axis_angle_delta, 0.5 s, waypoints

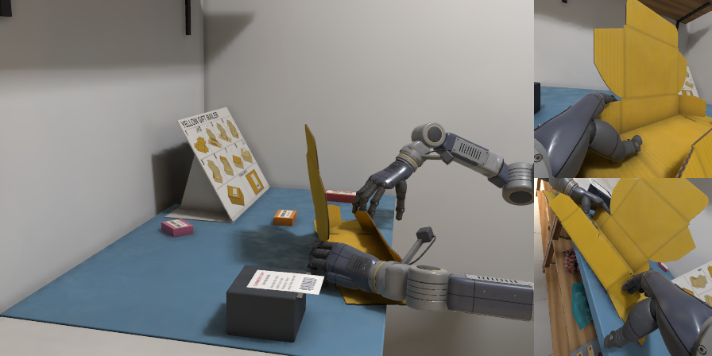R 579 -187 867, 12 7 -99, 72 68 14, 85, tips 15 -6 124, 19 94 126, 1 96 125, -21 110 119, -28 99 105. L 663 117 838, 37 -78 -50, -86 -9 -49, 53, tips 29 -21 123, 22 -93 125, 4 -84 125, -12 -84 122, -27 -83 109. Base. Camera 557 1209 1253, 22 -95 -21, -97 -23 1

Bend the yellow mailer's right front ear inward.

right position: -2.7 5.9 -2.6; rotation: -0.25 0.81 0.53 5.0; gripper: 9.6; thumb: 0.1 0.0 0.0; index: 0.2 1.7 -0.4; middle: 0.8 2.6 -0.3; ring: 1.1 -1.5 0.4; little: 0.0 0.0 0.0
left position: -0.2 -1.3 -1.9; rotation: 0.60 0.38 -0.70 2.2; gripper: 6.0; thumb: -1.4 1.1 0.2; index: -0.1 0.7 0.0; middle: 0.0 0.1 0.1; ring: 0.0 -0.1 0.0; little: 0.0 0.0 0.0
base: 0.0 0.0 0.0
